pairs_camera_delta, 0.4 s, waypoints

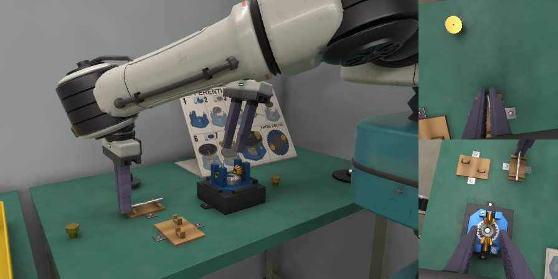R 60 16 832, -24 97 5, -55 -18 81, 40. L -199 158 776, 1 97 23, -55 -18 82, 7. Base. Camera 351, -1 -97 -23

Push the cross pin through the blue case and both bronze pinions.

R: position x=+0 y=+0 z=+0 | L: position x=+12 y=-24 z=-7 grip=-6 | base forward=+0 left=+0 turn_left=+0.0
